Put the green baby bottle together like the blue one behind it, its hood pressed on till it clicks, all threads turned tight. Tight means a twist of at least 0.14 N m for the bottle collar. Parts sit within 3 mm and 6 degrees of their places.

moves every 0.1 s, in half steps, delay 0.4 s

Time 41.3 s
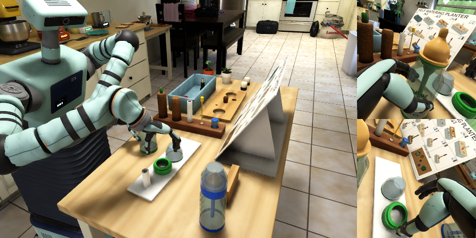C531 R483612396499600500597501523068t513499605i518580605m504579605e399587359 L468618425555551434423500436053t513493605i517427605m503427605e452556488

R503558497
R504552499
R504540499499500498500t500502500i500495500m500497500
R503524497t500507500i500490500m500492500
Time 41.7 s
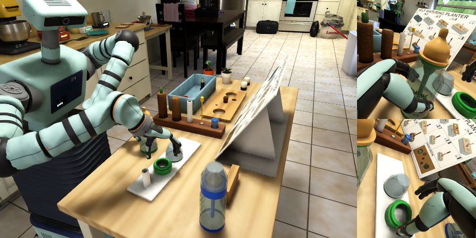C531 R483618396499600500597501523068t513499605i518580605m504579605e398589359 L468618425555551434423500436053t513493605i517427605m503427605e452556488

Rt500511500i500488500m500488500
Rt500511500i500494500m500495500
R503504497t500498500i500499500m500495500
Rt501516499i499489499m500495499
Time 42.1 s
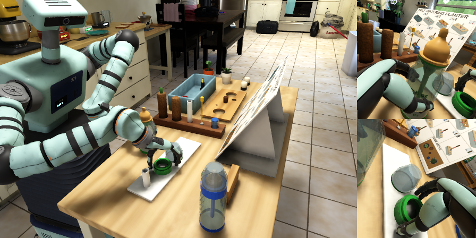C531 R483627396500600499597500523061t513501605i518575605m504576605e397595359 L468618425555551434423500436053t513493605i517427605m503427605e452556488

Rt502534493i499477496m500489497
Rt504548485i499469492m500485496
hold
R503500497t504547484i499468491m501482496
R503486497501500502500t503544486i499470492m501483496
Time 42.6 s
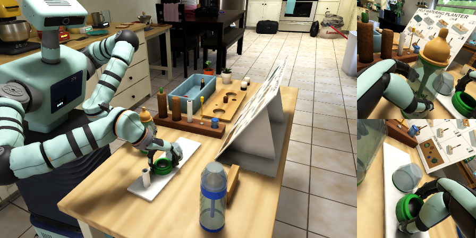C531 R483628396501600499597500523052t513505605i518569605m503570605e397595359 L468618425555551434423500436053t513493605i517427605m503427605e452556488

R503468497t502538490i500474494m501486497
R503446495t501530493i500479496m501489498
R503426495t501522497i500484498m501492499
R503412497t501516498i499489499m500494499
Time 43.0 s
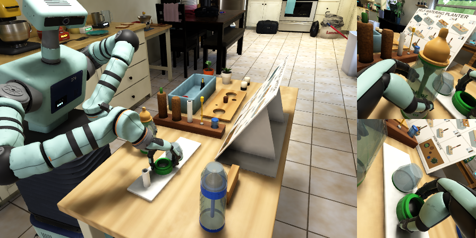C531 R483626396500600500597500523050t513507605i517569605m503570605e397594359 L468618425555551434423500436053t513493605i517427605m503427605e452556488

R501406502501496502500t501513499i499491499m500495499
R495408512501482502500t501514499i499490499
R486412526502466499500t501522498i500485499m501492499
R476426545502444499500t502534493i500478496m501488498
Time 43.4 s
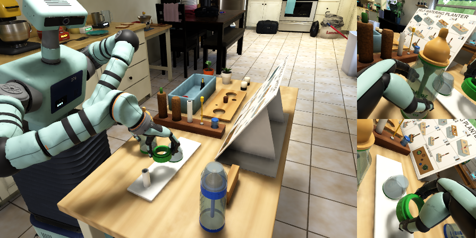C531 R483613396500600500597500523051t512506605i518569605m503570605e398589359 L468618425555551434423500436053t513493605i517427605m503427605e452556488

R469440562500426500500t504545486i499471492m501484496
R466450573500418500500
R463462576501418502500t504544487
R465494569501420502500t504540489i499474493m500485497
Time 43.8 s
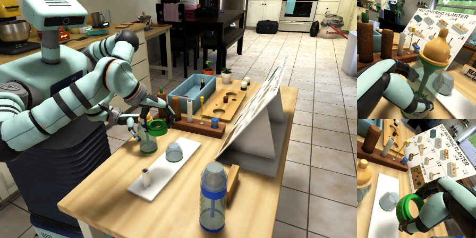C531 R480592401500600500591499541051t512505604i518569605m504570605e401579361 L468618425555551434423500436053t513492605i517427605m503427605e452556488

R469526559501424502500t503534493i499478496m500488498
R484550536501434502500t502526496i499483497m500490498
R498562513501448502500t502519498i499487498m500493499
R501556502501472502500t501515499i499490499m501494499
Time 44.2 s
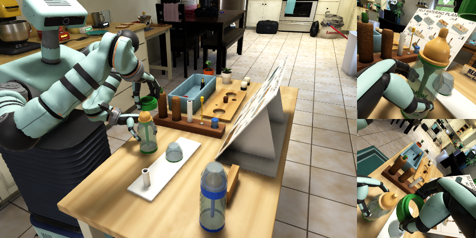C531 R471582419501600500545500589050t512506605i518568605m503569605e410577367 L468618425555551434423500436053t513493605i517427605m503427605e452556488

R503544497t501513499i500491499m501495499
R503526497500498500500t501520498i500488498m501493499
Rt502532494i499480496m500490498
Rt504544487i499472492m500485496
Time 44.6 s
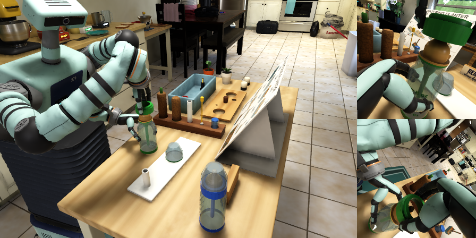C531 R468593424500600501508499600051t513505605i518569605m503569605e415584371 L468618425555551434423500436053t513493605i517427605m503427605e452556488

Ri499472493
Rt503542488i499473493
R503506497t503538490i499475494m501486497
R502508499498500501500t502533493i499479496m501488498
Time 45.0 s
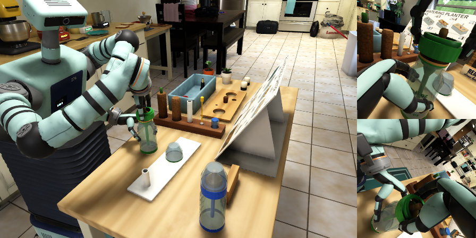C531 R468596424500600501507499600050t513506604i518568605m503569605e414586370 L468618425555551434423500436053t513493605i517427605m503427605e452556488

R502510499t501526496i499483497m501491498e493504495
R503514497t501520498i498487498m500493499e492506494
R503514497t501516499i498490499m500494499
R503514497t501515499i499491499m500495499
R503514497t501520498i499488499m501494499
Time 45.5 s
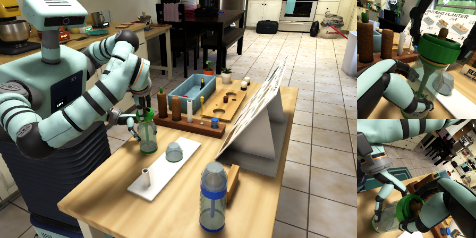C531 R468597424500600500507500600050t513506604i519568605m504569605e415587371 L468618425555551434423500436053t513493605i517427605m503427605e452556488

R503514497t502531495i499481497m501490498
R503516497t503543488i499472493m501485496
R505514496t503544487i499471492m500484496
R503504497t503543488 L503504497
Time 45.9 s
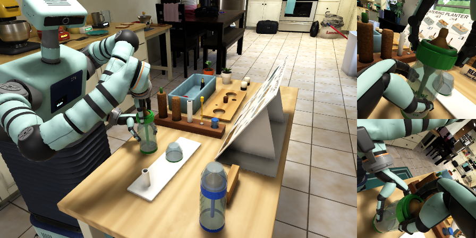C531 R468599424500600500507500600051t513505604i518568605m503569605e414588371 L468618425555551434423500436053t513493605i517427605m503427605e452556488

R505502496t503542488i499472493
Rm501485497
hold
hold
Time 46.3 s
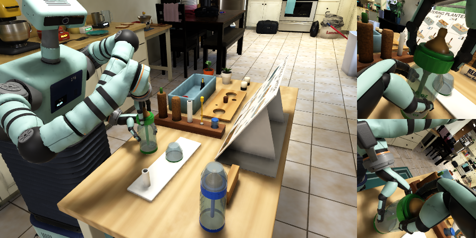C531 R468601425500600500507500600050t513506604i518568605m503569605e414589370 L468618425555551434423500436053t513493605i517427605m503427605e452556488

hold
R505504496500506500500t503538490i500474494m501486497
R505506496500528500500t502530494i500479496m501489498
R504506499500554500500t501522497i499485498m501491499
R504506499498576501500t501515499i498490499m500494499
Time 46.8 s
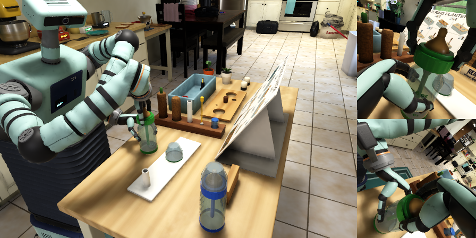C531 R468600425500600500507500600050t513507605i517568605m503569605e414589370 L468618425555551434423500436053t513493605i518427605m503427605e452556488

R505506496500590500500t501513499i498491499m500495499
R505504496500596500500t501515499i499490499m500494499
R504506499500598500500t501523497i499485498m501492499
R504506499500598500500t502535493i499477495m501487498
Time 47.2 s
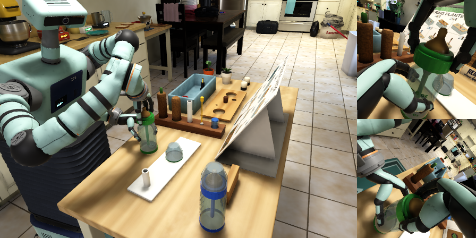C531 R468600425500600500535501594051t513506604i518568605m504570605e411590368 L468618425555551434423500436053t513493605i518427605m503427605e452556488

R506506498500598500500t503544487i499471492m500484496
R506506498500598500500
R505504496500598500500t504542488i499473493m500485497
R505504496500598500500t503539490i499474494m501486497
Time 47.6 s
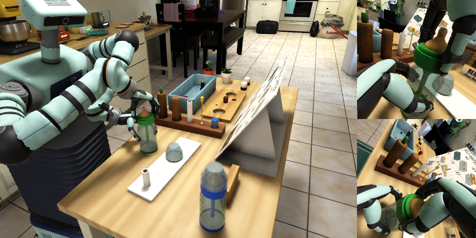C531 R469601425499600499589501546051t513506604i518569605m504570605e404583362 L468618425555551434423500436053t513493605i518427605m503427605e452556488

R505506496500598500500t502533493i500478496m501488498
R505506496498598501500t501527495i500482497m501490498
R505506496498594501500t501521497i499486498m501492499
R503506495497582500500t501517499i499489499m501493500
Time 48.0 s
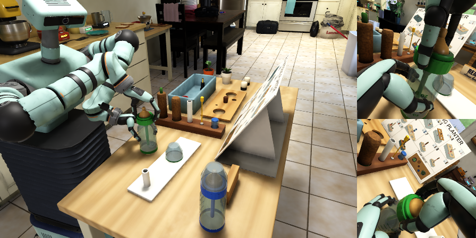C531 R469601425499600501594501465050t513506605i517568605m503569605e410566369 L468618425555551434423500436053t513493604i517427605m503427605e452556488

R503504495498568501500t502516499m500494499 L502504496
R505504496498540501500t502520498i499487498m500493499
Rt503529496i499483497m500490498
Rt504540490i499475494m501486497
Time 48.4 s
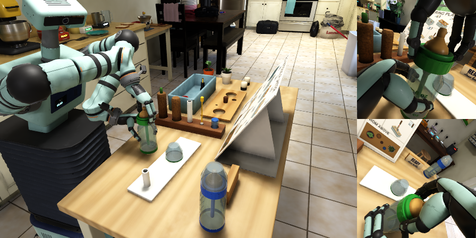C531 R470601424500600500550500413051t512506604i518568605m504570605e417550384 L468618425555551434423500436053t513493604i517427605m503427605e452556488

Rt505542489i499474494
R503504497500500500500t503532494i499480496m500489498
Rt501511500i500493500m500496500
R503502497t500499500i500501500m500501500
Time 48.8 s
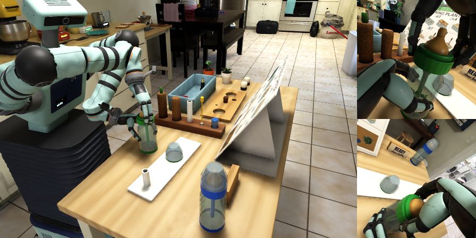C531 R470601424500600500534500406050t512506604i518568605m503569605e418546389 L468618425555551434423500436053t513492604i517427605m503427605e452556488

Rt500499500i500501500m500501500
R502504499501494502500t500498500i500502500m500502500e486476502
R503504500501472502500t500498500i500502500m500502500e477480486
R501504502502446499500t500495500i500507500m500506500
R501504502502424499500t500497500i500507500m500506500
R502504499503410500500t501500500
R502504499501404502500e458566422 Le492484497
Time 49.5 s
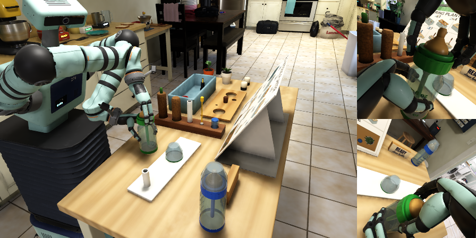C531 R470601424499600500538500408056t512503604i518571605m503572606e418545389 L468618425555551434423500436053t513493604i517427605m503427605e452556488

R502504499500402500500
R500504497503402500500
R500504497503402500500
R500504497503402500500
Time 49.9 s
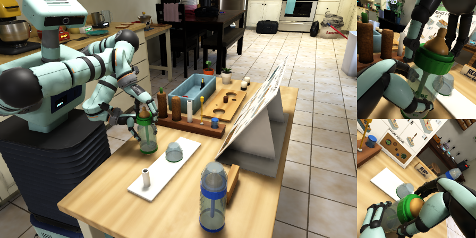C531 R469601425499600500589501453065t513500604i518578605m503578606e410559372 L468618425555551434423500436053t513492604i517427605m503427605e452556488

R500504497503404500500
R500504497503404500500
R502504496503402500500
R502504496501402502500
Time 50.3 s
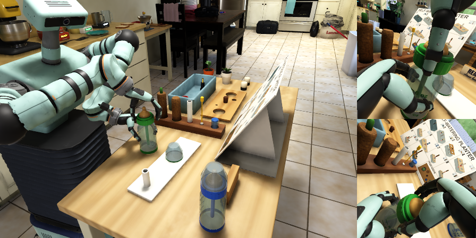C531 R469601425499600499599501517064t513501604i518578605m503578606e404570364 L468618425555551434423500436053t512492604i517427605m503427605e452556488

R502504496501404502500t500503500i500497500m500498500
R502502496501416502500t500509500i500492500m500492500
R503502497501434502500t500502500i500499500m500499500
R503502497501462502500t500508500i499496500m500498499
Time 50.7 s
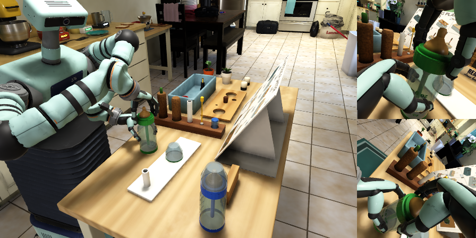C531 R468601425500600499561500579064t513501604i518578605m503578606e403579362 L468618425555551434423500436053t513492604i517427605m503427605e452556488

Rt500514499i499493500m500497499
R503504497500498500500t500519499i499489500m500495500
Rm500496500
Rt500519498i500488499m500493499
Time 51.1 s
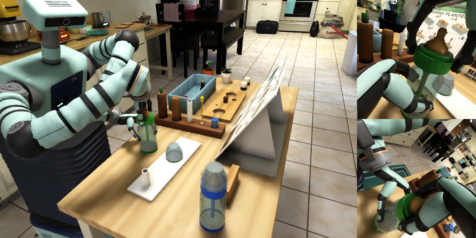C531 R468601425500600500509500600057t513505604i518574605m503574606e411583367 L468618425555551434423500436053t513492604i517427605m503427605e452556488

R504504499498506501500
R504502499498528501500
R504502502498554501500
R504504502500578500500
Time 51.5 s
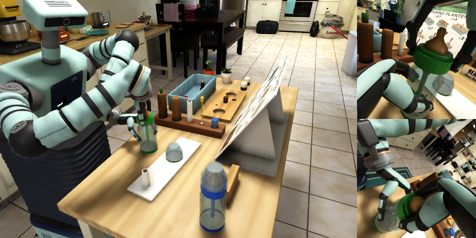C531 R468601425500600500507500600052t513508605i517572606m503573605e412583368 L468618425555551434423500436053t513492604i517427605m503426605e452556488

R504504499500592500500
R504504499502594499500
R506504500502596499500
R507504499500596500500
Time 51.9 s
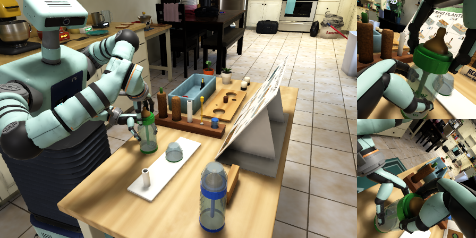C531 R468601425499600499535501594051t513507605i518570605m503572605e409582366 L468618425555551434423500436053t513492605i517427605m503426605e452556488

R506504498500596500500e503448513
R506502498500598500500t503520498
R507504496499598498500
R507504496499598498500
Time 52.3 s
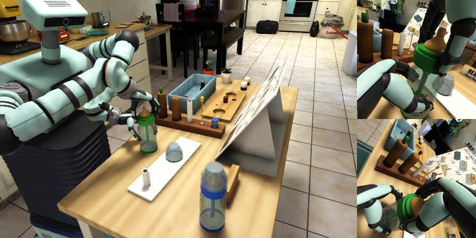C531 R469601425499600499589501546051t512507605i518570605m503572605e402575361 L468618425555551434423500436053t513492605i517427605m503426605e452556488

R507502496497598500500
R506502495498596501500
R506502495498594501500t502515499i499492500m500496500
R506502495496584501500t501505500i500497500m500499500
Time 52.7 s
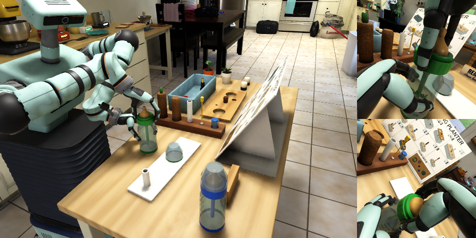C531 R469601425500600501594501465051t512507605i518570605m503572605e408562370 L468618425555551434423500436053t513492604i517427605m503426605e452555488

R505502496496568501500t500499500i500501500m500501500
R505502496498538501500t500499500m500501500
R503502497498508501500t500499500i500502500m500502500
R503502497498474501500t500498500i500502500m500502500
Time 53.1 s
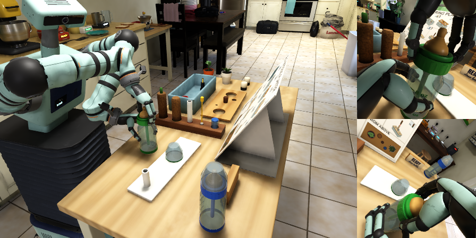C531 R470601425500600501556501417052t512507605i517571606m503572605e415550381 L468618425555551434423500436053t513492604i517427605m503426605e452555488

R503502500501446502500t501496500i500505500m500504500
R502504499501424502500
R502504499501410502500
R502504499501404502500m501501500
